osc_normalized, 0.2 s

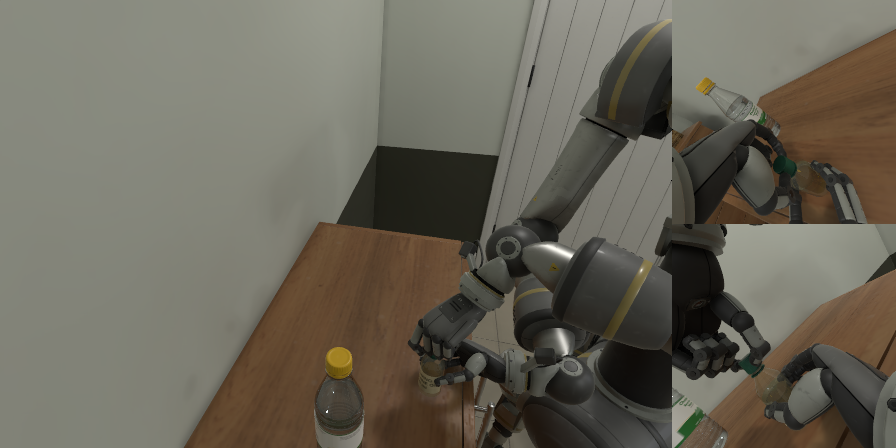R 583 -125 46, 97 -17 -16, -17 -99 0, 30, tips 13 17 104, 17 59 105, 4 60 105, -10 59 102, -23 53 91. L 587 -125 90, 0 0 -100, -99 12 0, 8, tips 9 -25 91, 16 -54 92, 5 -38 53, -9 -36 47, -18 -35 43. Camera 922 158 581, -42 -74 -52, -87 49 -1

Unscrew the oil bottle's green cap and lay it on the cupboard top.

[0.000, -0.001, 0.000, 0.000, 0.000, 0.000, 0.63, 0.003, 0.003, -0.007, 0.000, 0.000, 0.000, 0.000, 0.000, 0.000, 0.000, 0.000, 0.000, -0.010, -0.001, 0.002, 0.000, -0.012, -0.004, 0.003, -0.001, -0.475, 0.77, -0.003, 0.017, -0.002, -0.002, -0.013, 0.000, 0.000, 0.000, 0.000, 0.000, 0.000, 0.000, 0.000, 0.000, 0.000]
